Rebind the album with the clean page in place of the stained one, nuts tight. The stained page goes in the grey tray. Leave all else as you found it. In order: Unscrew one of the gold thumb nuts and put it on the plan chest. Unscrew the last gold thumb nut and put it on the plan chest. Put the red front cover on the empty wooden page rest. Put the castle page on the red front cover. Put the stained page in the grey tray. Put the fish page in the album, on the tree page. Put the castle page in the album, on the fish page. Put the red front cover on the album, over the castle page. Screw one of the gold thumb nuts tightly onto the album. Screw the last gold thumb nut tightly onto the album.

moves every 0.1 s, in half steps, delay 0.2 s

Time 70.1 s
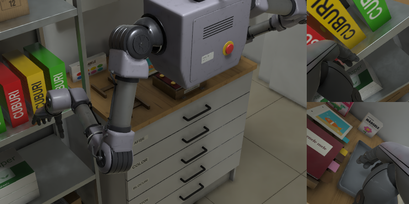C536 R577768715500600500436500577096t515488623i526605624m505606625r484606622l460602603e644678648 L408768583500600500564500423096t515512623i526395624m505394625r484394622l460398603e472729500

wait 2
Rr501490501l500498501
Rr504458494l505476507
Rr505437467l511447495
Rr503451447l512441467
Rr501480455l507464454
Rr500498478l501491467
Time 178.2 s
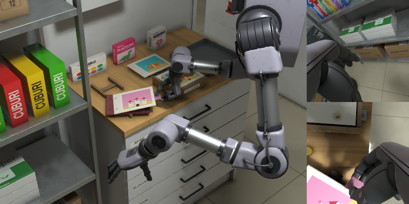C536 R509784660421561492561579506014t516534623i522562625m505563624r488542558l472539553e605728628 L484759511500600500598500481096t515512623i526395624m505394625r484394622l460398603e586720488

R567494532494464513500t500498501i500501500r500499504
R565496533492464514500i500501500l500500502
R567496532492464514500
R565496531494466513500
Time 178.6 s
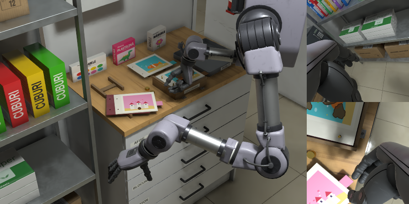C536 R521777665421555473552584515021t515529624i522565625m505566625r489540565l473537559e622724645 L484759511500600500598500481096t515512623i526395624m505394625r484394622l460398603e586720488

R567496530494466511500
R565496533494464511500
R563498533494464513500
R561498531494466513500
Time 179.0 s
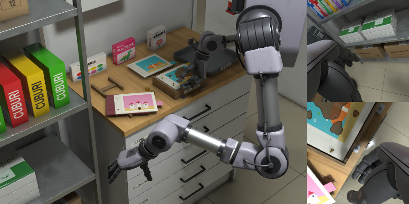C536 R537776671427545448538589524022t515528625i522565625m505566625r489540566l473537560e640701679 L484759511500600500598500481096t515512623i526395624m505394625r484394622l460398603e586720488

R536498520495480507500
R514498508
hold
hold
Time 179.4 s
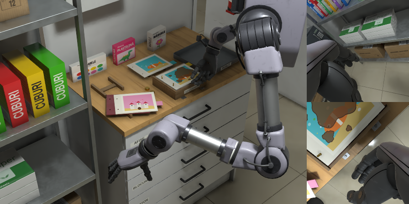C536 R548775676436537433526593527022t515528625i522565625m505566625r489540566l473537560e641686693 L484759511500600500598500481096t515512623i526395624m505394625r484394622l460398603e586720488

hold
B500492496
B500477490
B499461483
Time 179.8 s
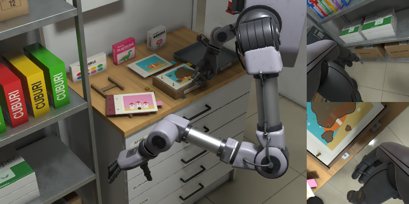C536 R548775676436537433526593527022t515528625i522565625m505566625r489540566l473537560e641686694 L484759511500600500598500481096t515512623i526395624m505394625r484394622l460398603e586720489

B498450478
B498445476
B498444475
B498450478
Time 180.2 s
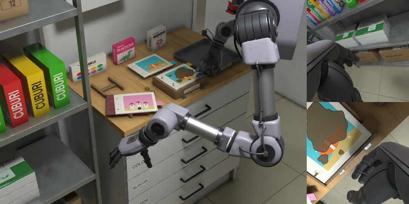C536 R557775695432537437528593525022t515528625i522565625m505566625r489540566l473537560e653686710 L484759534500600500597500476096t515512623i526395624m505394625r484394622l460398603e585720509

B498459482
B499474488
B500490495
R497502494
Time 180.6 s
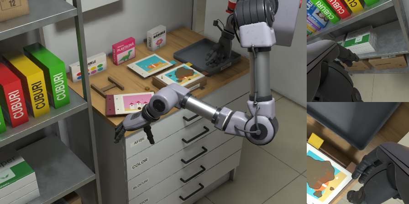C536 R570775718428538441529593524022t515528625i522565625m505566625r489540566l473537560e664686724 L487759561500600500595500470096t515512623i526395624m505394625r484394622l460398603e586720527

hold
hold
hold
hold
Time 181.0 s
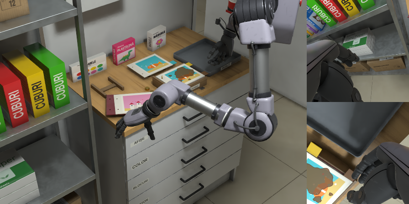C536 R570775718428537441529593523022t515528625i522565625m505566625r489540566l473537560e664686724 L487759562500600500595500469096t515512623i526395624m505394625r484394622l460398603e586720527

R496524499507500493500
R493544495513498483500
R490540488518498478500
R488524492524500473500
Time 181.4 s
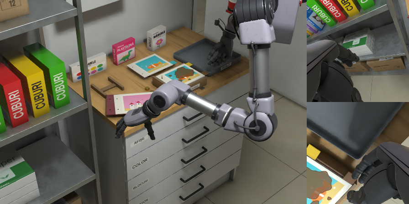C536 R570780718431544443534590528022t515528625i522565625m505566625r489540566l473537560e664695717 L487759562500600500595500469096t515512623i526395624m505394625r484394622l460398603e586720527

R488514492524502473500
R488512490524502473500
R488512490525500471500
R486512490523500471500
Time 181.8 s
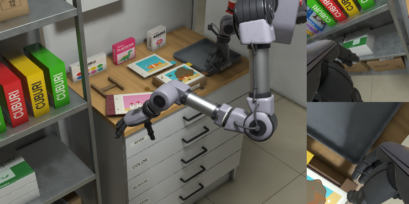C536 R568785717442566452551575542022t515528625i522565625m505566625r489540566l473537560e657711700 L487759562500600500595500469096t515512623i526395624m505394625r484394622l460398603e586720527

R486518488520500476500
R488522488513500483500
R488518488503500495500
R490510492495500507500
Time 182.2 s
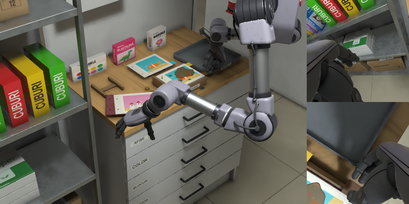C536 R566789715454580462562559551022t515528625i522565625m505566625r489540566l473537560e645722683 L487759562500600500595500469096t515512623i526395624m505394625r484394622l460398603e586720527

R493504497490500514500
R495500497488502514500m500499500
R495498497490502512500
R497498496492500510500t500503500i500499500
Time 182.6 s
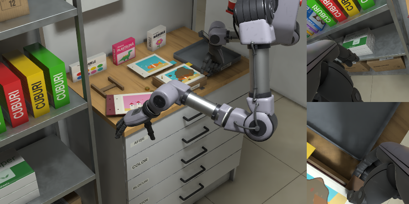C536 R563790713448574458558567547022t515528625i522565625m505566625r489540566l473537560e647721685 L487759562500600500595500469096t515512623i526395624m505394625r484394622l460398603e586720527

R502496500492498510500t500502499
R505492505490500512500t500510497i500496499m500497499r500500499l500500499
R507492507488500514500t502523492i499489497m500490496r500500497l500500498
R505494505487500517500t504535483i499482493m500483492l500500497
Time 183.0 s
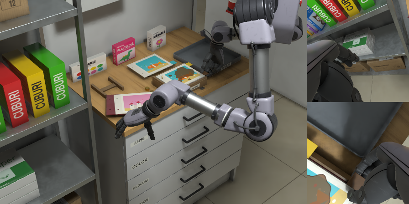C536 R563789713443567453552574543017t515532624i522564625m505564625r489540565l473537559e651717691 L487759562500600500595500469096t515512623i526395624m505394625r484394622l460398603e586720527

R507498503484500521500t505534480i498481492m500482491r500500497
R507498505480500526500t504523487i499486494m500487494r500500497l500500498
R507498505480498526500t503517492i499489496m500489496l500500498
R507498505482498526500t502513494i499491497m500492497r500500497l500500498
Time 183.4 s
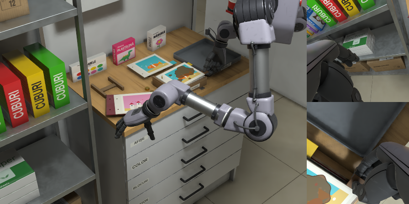C536 R564788713433551446539586533000t515546620i521558623m505558622r489540561l473537556e658710701 L487759562500600500595500469096t515512623i526395624m505394625r484394622l460398603e586720527

R507498503481498528500t502510496i500494498m500495498l500500498
R505500503481498528500t502512494i499493497m500494497r500501497l500501498
R503500504483498528500t504527484i499485493m500487493
R503500504484498525500t506534476i498480490m500483490r500501499l500501498
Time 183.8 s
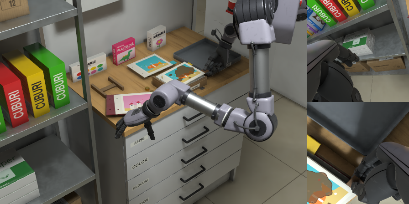C536 R564786714426528439520596520000t516544621i521557623m505557623r488541558l473538554e660704709 L487759562500600500595500469096t515512623i526395624m505394625r484394622l460398603e586720527

R503500504489500516500r500501499
Rt506536475i498478490m500482490l500501499
R502500502t506536476r500501499l500501499
Rt507536475l500501499
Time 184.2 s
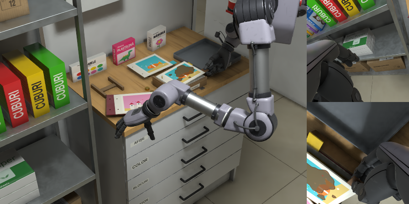C536 R564786714423514438508599512000t516545620i521557623m505556622r488542556l473539552e659702713 L487759562500600500595500469096t515512623i526395624m505394625r484394622l460398603e586720527

hold
hold
R502500500495498505500
R502500500492500512500
R500498500490500514500
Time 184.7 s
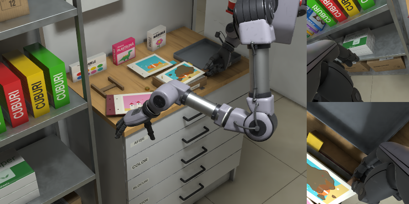C536 R564786714423512437506599511000t516545621i521557624m505555622r488543556l472540551e659702713 L487759562500600500595500469096t515512623i526395624m505394625r484394622l460398603e586720527

R500496500490500512500
R498488502
R500482500
Ri498477489m500483491
